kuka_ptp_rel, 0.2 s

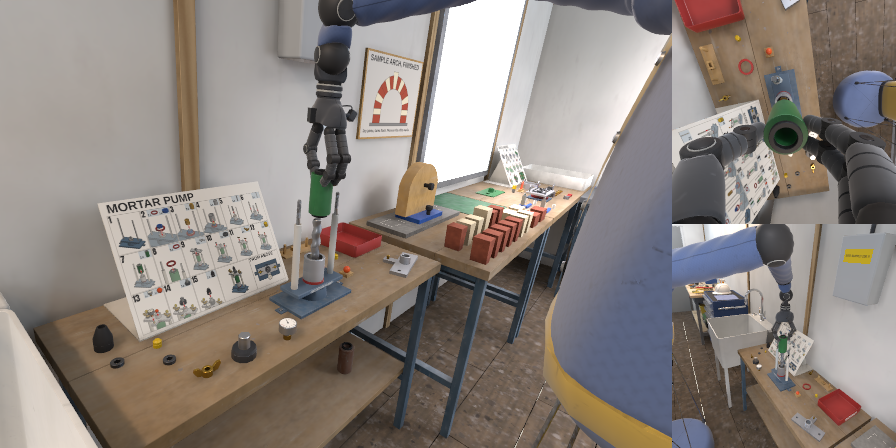R joints 114 42 -122 107 -70 12 -12, 748 -278 340, 1 0 -100, -97 26 -1, 45, tips 0 -34 176, 15 33 178, -15 34 178. Torso joints 809. Base. Camera 149 402 528, 59 -74 -33, -76 -65 9

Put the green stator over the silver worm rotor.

PTP_REL {A1 -0.34, A2 -0.25, A3 0.01, A4 -0.83, A5 0.04, A6 0.60, A7 -0.53}
GRIP(30.2)
